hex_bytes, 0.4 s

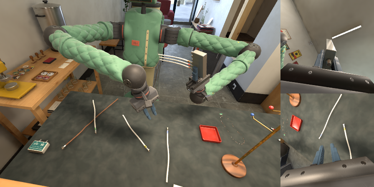R 64 460 388, 38 92 -7, -80 29 -53, 22. L 264 287 517, -34 -93 -14, 80 -36 48, 22. Camera 1407, 2 65 76, 100 -3 0

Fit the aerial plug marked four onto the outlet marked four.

875B0EAD05637C870DCD98037FC7FE8008007FFFFA
